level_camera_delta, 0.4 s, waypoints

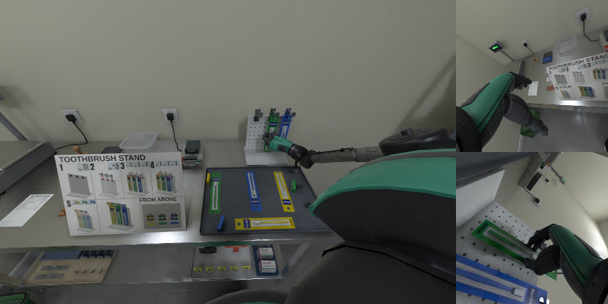R 224 436 668, -4 -3 100, -100 -1 -4, 21, tips 14 29 124, 24 65 125, 6 65 125, -10 43 56, -22 41 51. L -487 117 152, 0 100 0, 52 0 -85, 96, tips 15 12 123, 21 -106 124, 4 -106 125, -13 -107 122, -28 -104 102. Base. Head -31 39. Camera 602, 0 63 78, 100 0 0

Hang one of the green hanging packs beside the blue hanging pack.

R499503523500500500486t501513497i499494498m501494497r500500500l500500500 L500500500
